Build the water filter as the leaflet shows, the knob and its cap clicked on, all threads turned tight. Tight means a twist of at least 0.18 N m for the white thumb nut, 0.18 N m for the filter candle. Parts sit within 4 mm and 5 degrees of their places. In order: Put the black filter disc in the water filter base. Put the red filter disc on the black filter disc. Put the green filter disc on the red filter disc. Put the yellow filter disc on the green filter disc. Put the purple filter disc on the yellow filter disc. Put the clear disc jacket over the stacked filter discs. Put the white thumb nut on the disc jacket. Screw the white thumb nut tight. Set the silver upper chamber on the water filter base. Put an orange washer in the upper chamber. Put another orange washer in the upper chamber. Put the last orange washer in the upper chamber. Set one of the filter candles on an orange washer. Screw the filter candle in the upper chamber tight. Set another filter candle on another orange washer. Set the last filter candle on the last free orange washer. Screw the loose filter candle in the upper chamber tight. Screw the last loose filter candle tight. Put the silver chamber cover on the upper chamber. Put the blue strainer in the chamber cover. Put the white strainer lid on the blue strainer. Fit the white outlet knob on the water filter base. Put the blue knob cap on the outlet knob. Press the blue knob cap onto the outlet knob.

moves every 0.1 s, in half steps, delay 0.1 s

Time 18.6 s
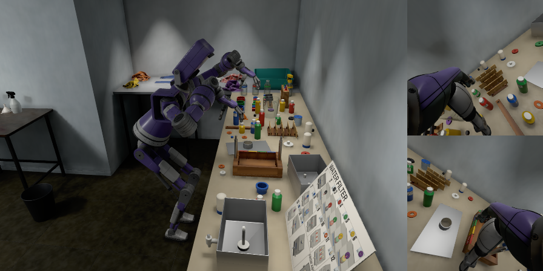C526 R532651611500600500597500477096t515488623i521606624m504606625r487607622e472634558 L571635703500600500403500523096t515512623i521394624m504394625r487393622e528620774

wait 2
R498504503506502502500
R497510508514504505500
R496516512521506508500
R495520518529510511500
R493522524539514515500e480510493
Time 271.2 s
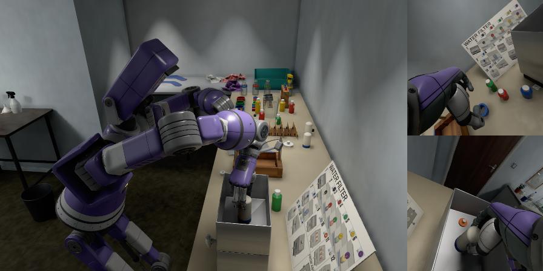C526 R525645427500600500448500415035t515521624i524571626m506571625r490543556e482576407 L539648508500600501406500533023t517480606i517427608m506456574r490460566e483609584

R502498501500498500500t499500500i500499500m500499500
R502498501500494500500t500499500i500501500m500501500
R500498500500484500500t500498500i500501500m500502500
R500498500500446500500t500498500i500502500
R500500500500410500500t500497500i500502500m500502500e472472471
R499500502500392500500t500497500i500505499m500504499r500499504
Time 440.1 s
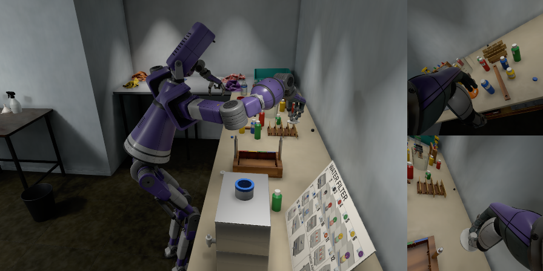C526 R599629556501600500583499555009t514534624i524558626m505558624r490543556e521603499 L518649720500600500400500491067t515494624i524413625m507412626r490460566e420611728

R487458449499496502500
R494476474
R499494492
R500500500
hold
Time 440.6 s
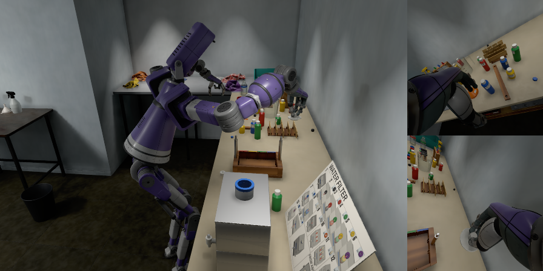C526 R597621547500600500582500557009t514534624i524558626m505558624r490543556e519602498 L518649720500600500400500491067t515494624i524413625m507412626r490460566e420611728

hold
Lt500502500i499497500m499506498
Lt500507501i496491501m498523490
Lt500513500i493485500m499537472
Lt500515499i493486498m500536459
Rt504520493i497486494m500493497 Lt500511498i495491498m503522460
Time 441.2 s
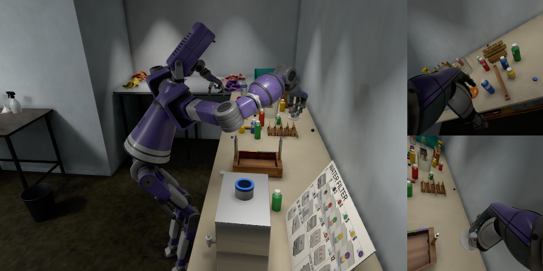C526 R597621547500600500582500557009t514534624i524558626m505558624r490543556e519602498 L518649720500600500400500491068t515506625i518398625m505449599r490460566e420611728

Lm502508476
Lm500502493
Lm500500497
B500500499
B498498492
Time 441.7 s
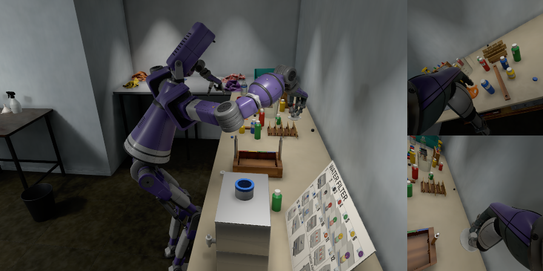C526 R597621547500600500582500557009t515534624i523558625m505558624r490543556e519602498 L518649720500600500400500491071t515512623i516396624m506456575r490460566e420611728

B494494480
B490490465
B485486451
B482483440
B480482434
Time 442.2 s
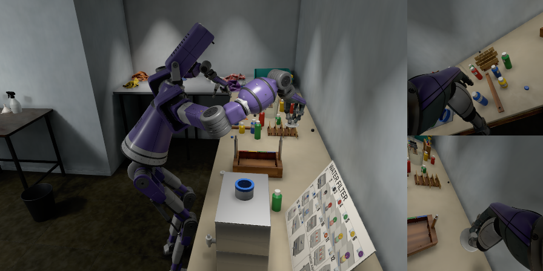C526 R584621518500600500589500545009t515534624i523558625m505558624r490543556e499602481 L530649700500600500400500505071t515512623i516396624m506456575r490460566e435611722

B479481429
B478480427
B479481428
B480482432
B483484442
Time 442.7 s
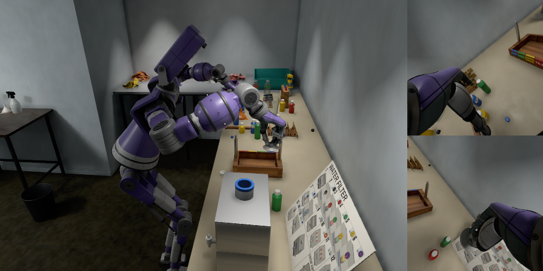C526 R548621470500600500598500519009t515534624i523558625m505558624r490543556e457602457 L545649661500600500405500532071t515512623i516396624m506456575r490460566e459611707

B486487453
B490491464
Rt502520493i498485494m501494498 B494494478
hold
hold
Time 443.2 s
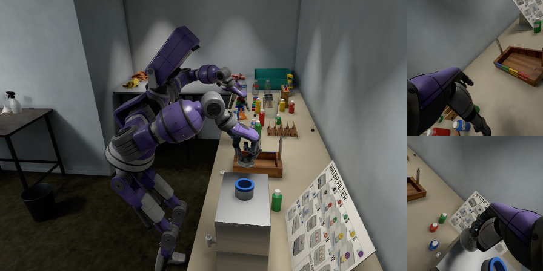C526 R529621453500600500600500508009t514534624i525557625m506558625r490543556e437602451 L548649643500600500409500542071t515512623i516396624m506456575r490460566e468611699

hold
hold
hold
hold
hold
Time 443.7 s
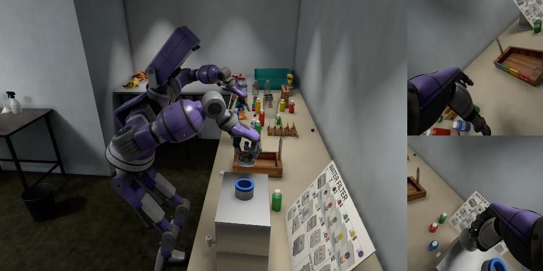C526 R530621454500600500600500508009t514534624i525557625m507558625r490543556e438602451 L548649643500600500409500542071t515512623i516396624m506456575r490460566e468611699

Rt504519493i496485494m499492497
hold
hold
R498474489
R495452472
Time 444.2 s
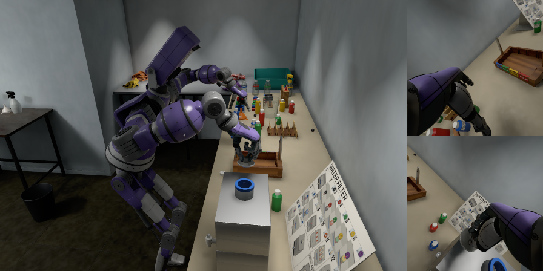C526 R529619453500600500600500508008t514534624i525556625m506558625r490543556e438602451 L548649643500600500409500542071t515512623i516396624m506456575r490460566e468611699

R488456438
R480476406
R480488393500498500500
R482498404
R488520440
